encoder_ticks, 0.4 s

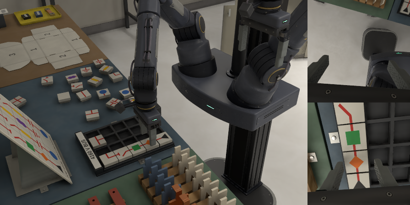R joints -32 58 2 80 -22 55 58, 479 71 55, 0 0 -100, -18 -98 0, 57. L joints -16 -14 -8 91 -23 105 3, 282 322 394, 0 0 -100, 0 -100 0, 110. Torso joints 586. Base. Camera 1010 849 850, -48 -66 -57, -80 60 -4
1687,2710,2067,2955,1798,2677,2703,57,1867,1884,1960,3082,1791,3246,2080,110,586,0,0,2048

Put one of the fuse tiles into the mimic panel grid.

1741,2592,2046,3081,1796,2649,2747,57,1867,1884,1960,3083,1791,3245,2080,110,586,0,0,2048
